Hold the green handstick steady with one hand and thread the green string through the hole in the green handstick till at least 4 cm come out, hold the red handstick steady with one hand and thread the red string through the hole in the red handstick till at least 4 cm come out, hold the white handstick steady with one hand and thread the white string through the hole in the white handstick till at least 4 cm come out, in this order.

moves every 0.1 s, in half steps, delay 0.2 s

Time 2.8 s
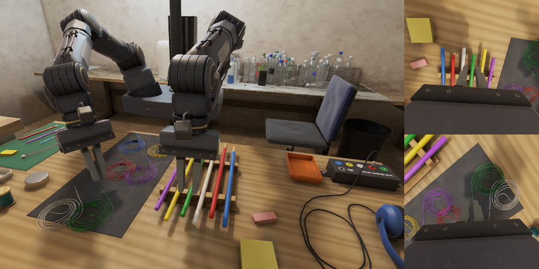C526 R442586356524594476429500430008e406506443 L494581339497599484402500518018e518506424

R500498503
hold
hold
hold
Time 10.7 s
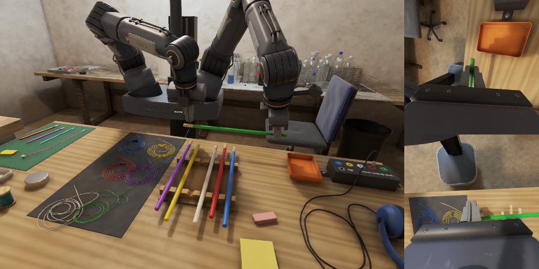C526 R492573421506594534598500481001e425501444 L559576399524591535482539410009e536479444

L499498504525500495500
L501496506522500495500
L499496504519500495500
hold
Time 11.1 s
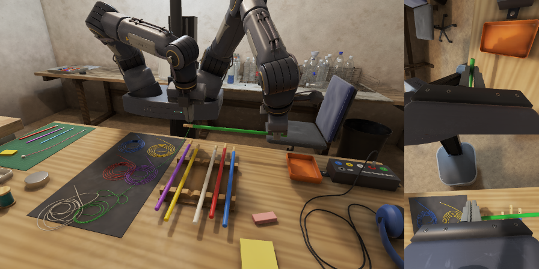C526 R492573421506594534598500481001e425501444 L559576399527583548484554417009e533486438

hold
hold
L497498503500500500500
hold
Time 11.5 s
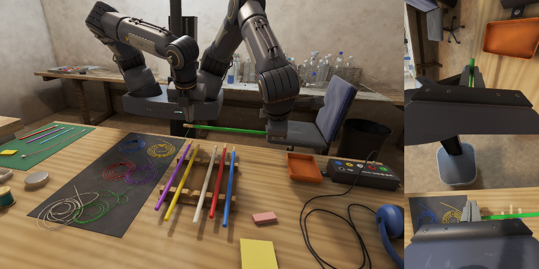C526 R492573421506594534598500481001e425501444 L559576400529578556485561422009e532490434

L499498502
hold
R498500499
R498502496
R497502495
R497500495
hold
